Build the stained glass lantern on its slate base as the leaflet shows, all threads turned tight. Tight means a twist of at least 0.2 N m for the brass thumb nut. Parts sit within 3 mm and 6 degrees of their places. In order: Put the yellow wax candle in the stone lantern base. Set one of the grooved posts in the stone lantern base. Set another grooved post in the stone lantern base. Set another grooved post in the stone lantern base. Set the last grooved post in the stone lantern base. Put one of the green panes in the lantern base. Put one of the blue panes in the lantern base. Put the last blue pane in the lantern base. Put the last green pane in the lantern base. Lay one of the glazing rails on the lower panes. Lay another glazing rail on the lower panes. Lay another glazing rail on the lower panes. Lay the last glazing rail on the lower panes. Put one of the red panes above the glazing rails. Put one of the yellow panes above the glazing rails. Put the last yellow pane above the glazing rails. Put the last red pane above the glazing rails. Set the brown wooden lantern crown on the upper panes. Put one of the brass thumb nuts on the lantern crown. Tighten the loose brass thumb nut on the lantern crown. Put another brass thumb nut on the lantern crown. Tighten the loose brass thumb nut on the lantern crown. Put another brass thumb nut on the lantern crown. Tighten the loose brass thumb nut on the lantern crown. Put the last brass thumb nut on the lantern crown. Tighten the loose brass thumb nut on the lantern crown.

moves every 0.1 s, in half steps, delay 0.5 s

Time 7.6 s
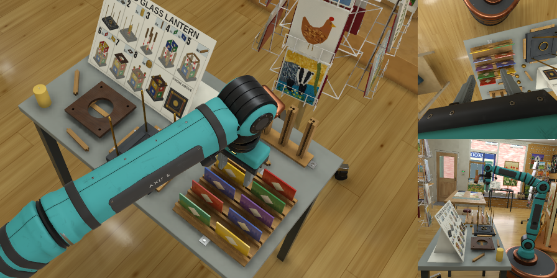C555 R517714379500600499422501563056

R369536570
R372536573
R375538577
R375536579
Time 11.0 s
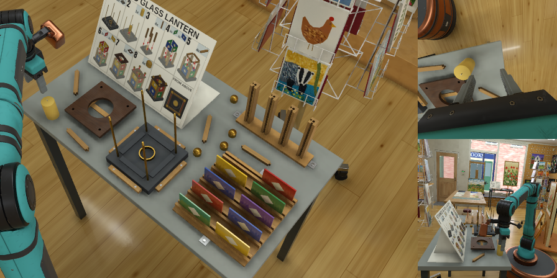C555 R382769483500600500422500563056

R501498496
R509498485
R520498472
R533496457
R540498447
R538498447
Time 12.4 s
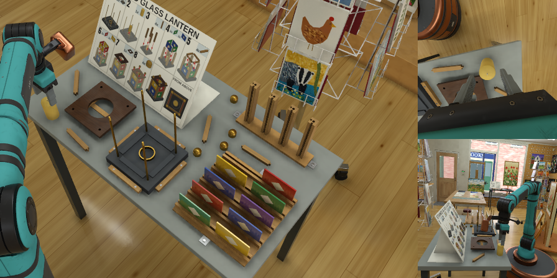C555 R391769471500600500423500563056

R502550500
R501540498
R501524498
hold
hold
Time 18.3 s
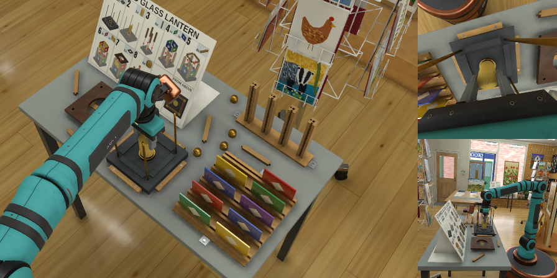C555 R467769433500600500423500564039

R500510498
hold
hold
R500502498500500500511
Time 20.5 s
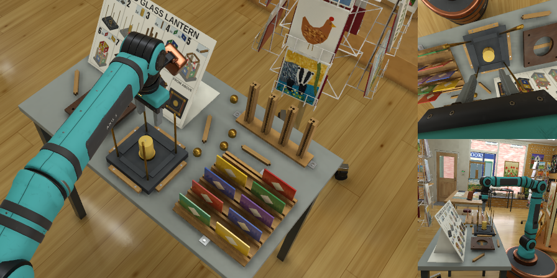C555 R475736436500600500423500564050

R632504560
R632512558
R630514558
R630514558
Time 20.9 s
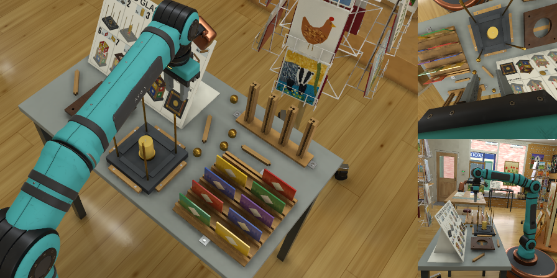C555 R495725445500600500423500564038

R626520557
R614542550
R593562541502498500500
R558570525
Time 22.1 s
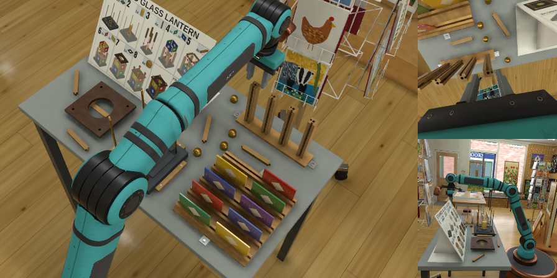C555 R544742468500600500423500563038

R498550499
R498544499
R498532499
R498516499
hold
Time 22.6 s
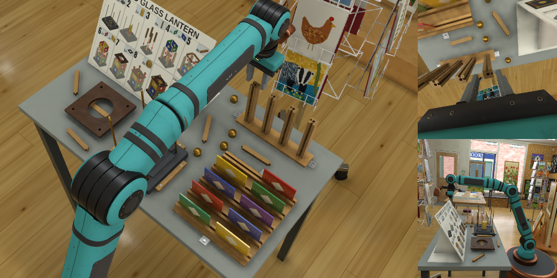C555 R544746468500600500423500563038

hold
R500496498500498500462
hold
hold
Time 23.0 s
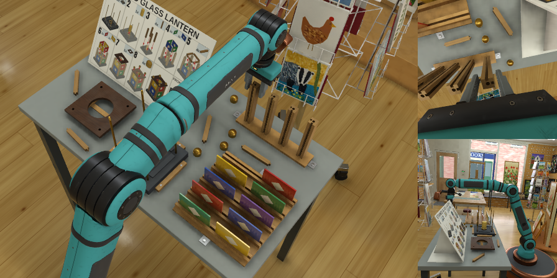C555 R544754468500600500423500563038

hold
hold
hold
R498478499
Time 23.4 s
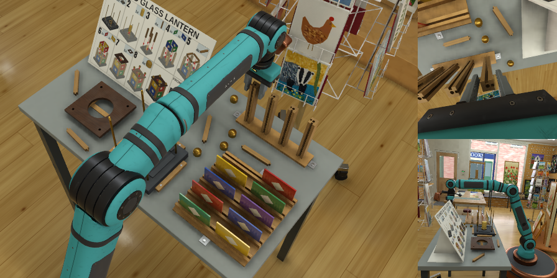C555 R544754468500600500422500563022

R498452499
R495416497
R492390494
R475376484500502500500
R453376470
R427392454
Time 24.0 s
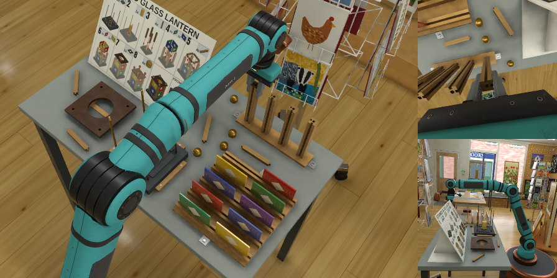C555 R544752468500600500422500563022

R407408443
R397422435
R393428434
R392430432
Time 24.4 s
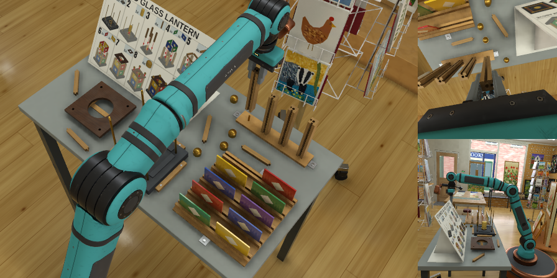C555 R541733467500600500422500563022

R392432432
R392432432
R392432432
R395436434500502500500
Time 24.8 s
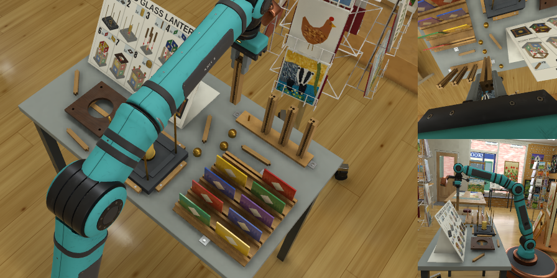C555 R525717457500600500423500563022

R402446438
R431482453
R461516475
R487528491
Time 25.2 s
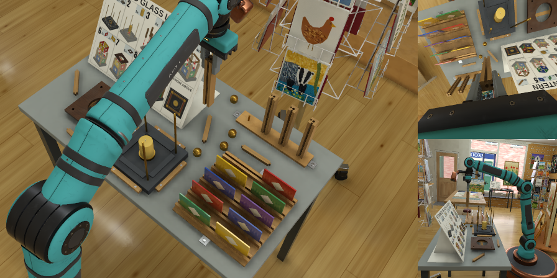C555 R505705445500600500423500563022

hold
hold
hold
hold
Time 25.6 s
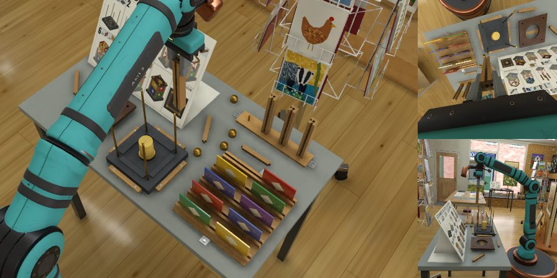C555 R489698435501600501423500564022

R497500497
R495502497
R495504497
R498506499
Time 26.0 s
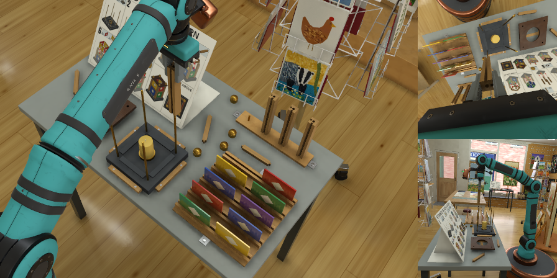C555 R488701434500600500423500564022

R500508498
R500508498
R500508498
R500506498
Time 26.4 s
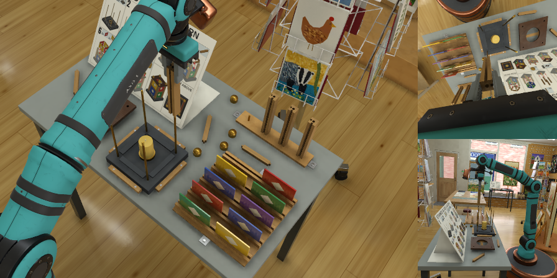C555 R488701434500600500423500564022

R500504498
hold
hold
hold
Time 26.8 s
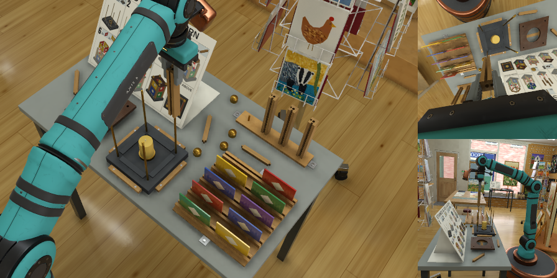C555 R488703434500600500423500564022

R500516498
R500538498
R500568498
R500588498
R500602498
R499606496
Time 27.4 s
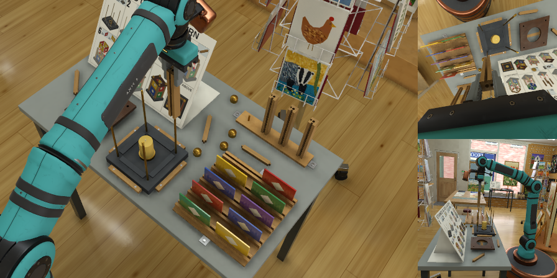C555 R488704434500600500423500564022

R499606496
R500604498
R500590498
R500572498500500498500
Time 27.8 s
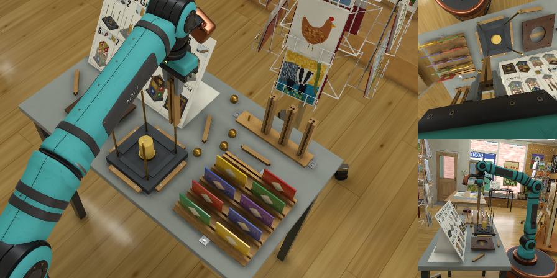C555 R488718434500600500423500564022

R500554498
R500542498501500498500
R500532498
R500524498
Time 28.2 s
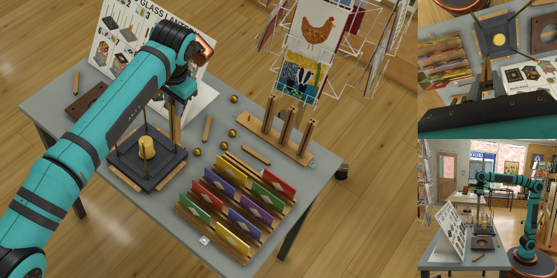C555 R488737434500600500423500564022

R500514498
hold
hold
R500500498500500498512
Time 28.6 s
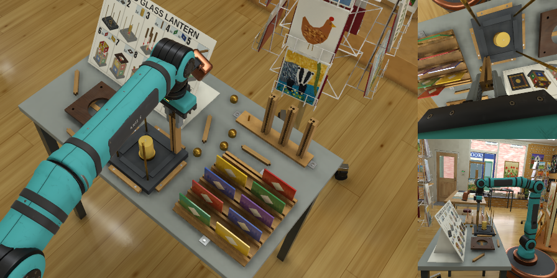C555 R488748434501600500423500564022

hold
hold
hold
hold
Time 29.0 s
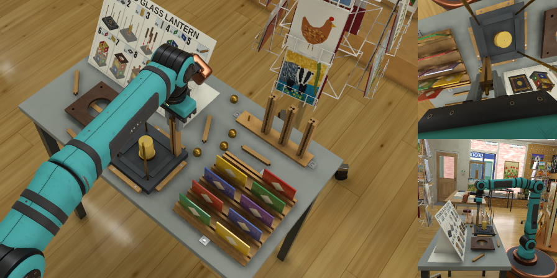C555 R488750434501600500423500564022

hold
R500478498
R500454498
R501420498
R506398500
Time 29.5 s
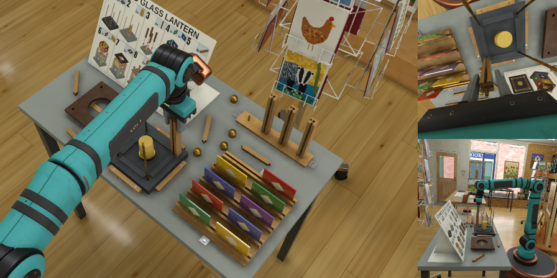C555 R488751434502600500423501564034

R533392508
R563406521
R597446533500500502500
R617484541500500502504
R628512542
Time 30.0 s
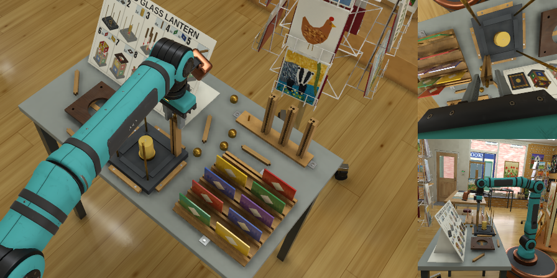C555 R488741434502600500423501564034

R630522542
R630524542
R630526542
R630526544500500500500
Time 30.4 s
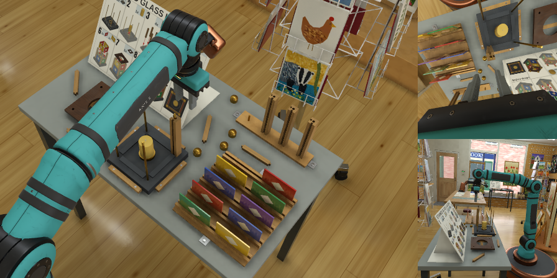C555 R500727439501600501423501564035

R628526542
R624526541
R613530538
R581536527500498500500
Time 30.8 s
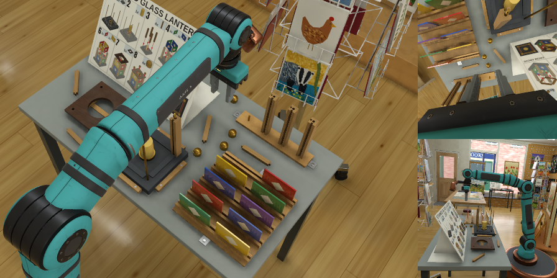C555 R524730447501600501423500564038

R545540516
R516526504
R502510500500500498500
hold
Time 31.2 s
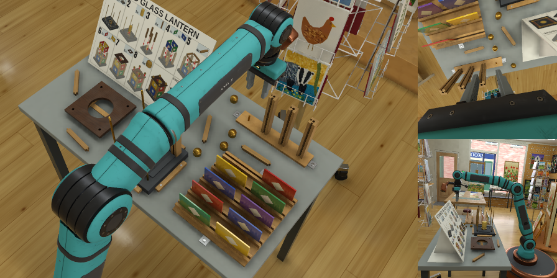C555 R548736455500600501423500564038

hold
R498498500
hold
hold
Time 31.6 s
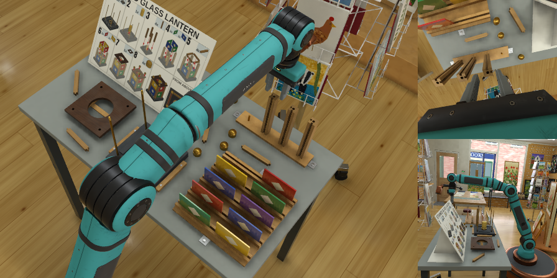C555 R556742458500600500423499563038

R496498501
hold
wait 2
R498512499
R498530499
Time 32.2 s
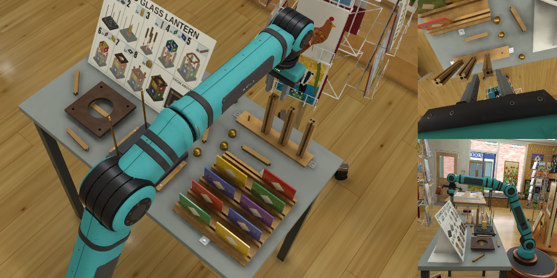C555 R557742458500600500423500564038

R498546499
R497550497
R497542497
R498532499
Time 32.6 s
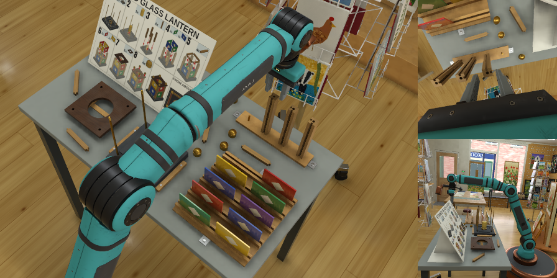C555 R556743458500600500423500563038

hold
hold
R500498498
R500498498500500500463
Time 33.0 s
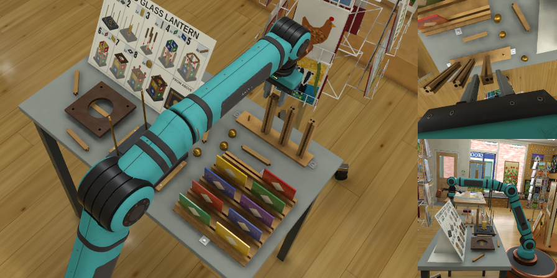C555 R556752458500600500423500563038

hold
R498498499
hold
hold
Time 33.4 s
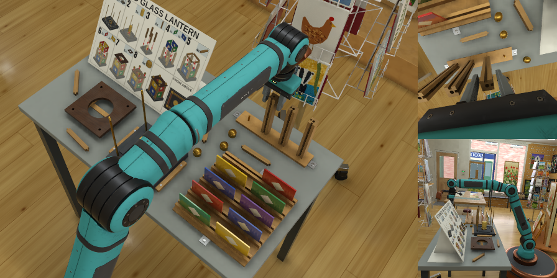C555 R556754458500600500423500563038

hold
hold
hold
hold
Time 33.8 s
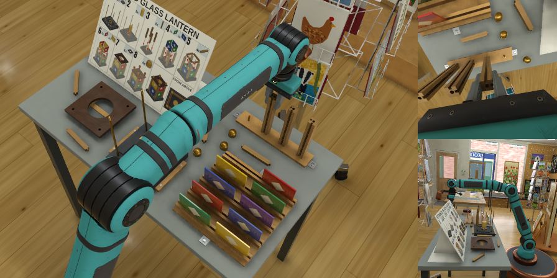C555 R556754458500600500423500563022

R500496498
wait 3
R498476499
R498452499
R495416497
R490392494500496500500
R468380487500486500500
R439386480500472500500
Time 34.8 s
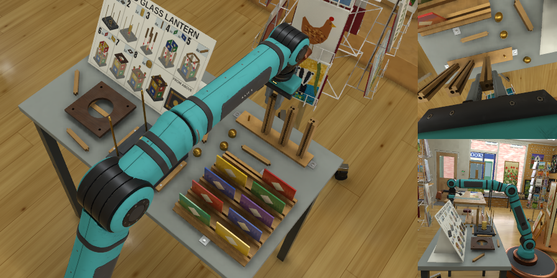C555 R556754458500600500423500563022

R406406472500458500500
R386428463500448500500
R373448462500444500500
R369454463500442500500
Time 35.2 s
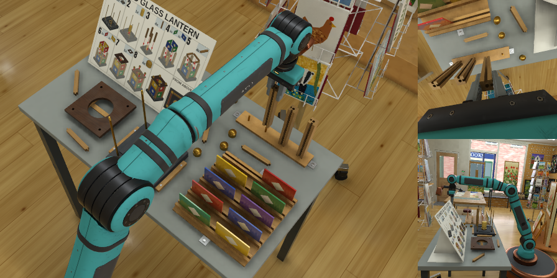C555 R555739457500600500422500562022

R369454469500440502500
R368452473499438502500
R366450482499438502500
R366448490500438502500
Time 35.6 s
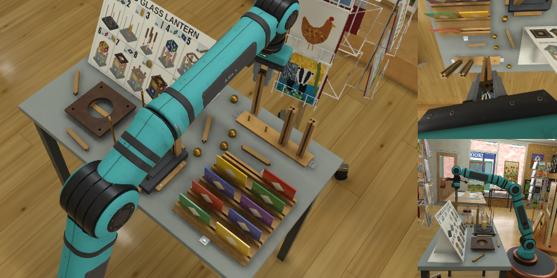C555 R539723452501600500408501539022

R368446498500438502500
R367444504500438502500
R370444514500440500500
R371444522500440502500
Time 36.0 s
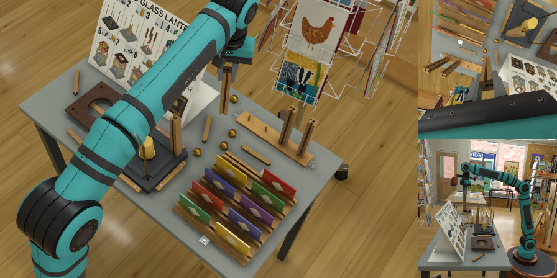C555 R515715447501600500400501501022

R375446529500438502500
R386456529499440502500
R421488522500452502500
R459520510500468502500
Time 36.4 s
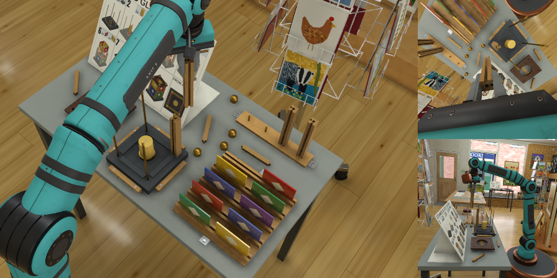C555 R490705447501600500407501462022

R488528503500484502500
hold
hold
hold
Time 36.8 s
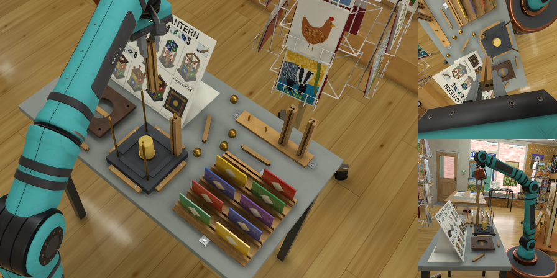C555 R468697452501600500428500430022

hold
hold
hold
R501496496
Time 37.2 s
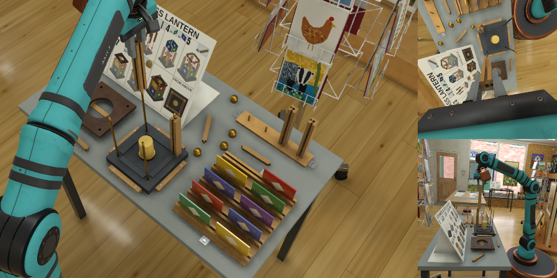C555 R465701453500600500436500423022

hold
hold
R501498498
R501498498
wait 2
R500504498
R500510498
R500514498
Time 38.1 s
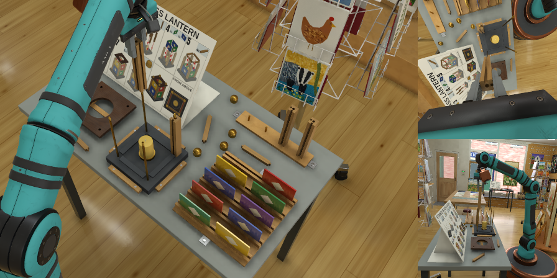C555 R466701453500600500436500423022

R499512496
R499508496
R500506498
hold
hold
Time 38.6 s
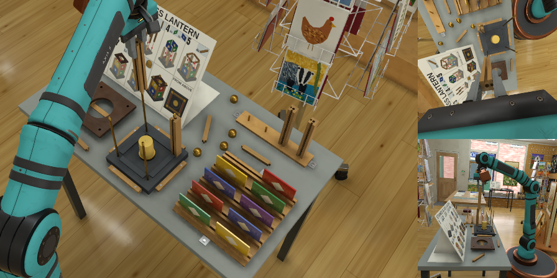C555 R466702453500600500436500423022

hold
hold
R501516496
R501538496
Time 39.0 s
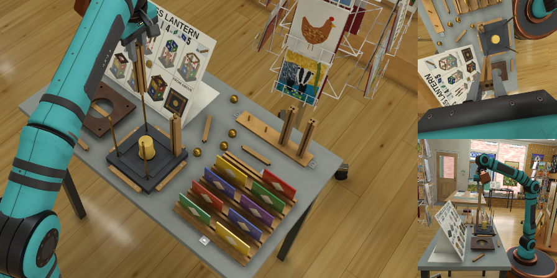C555 R465704453500600500436500423022

R499568496
R500592498
R500608500
R499604496
R499604496502500500500
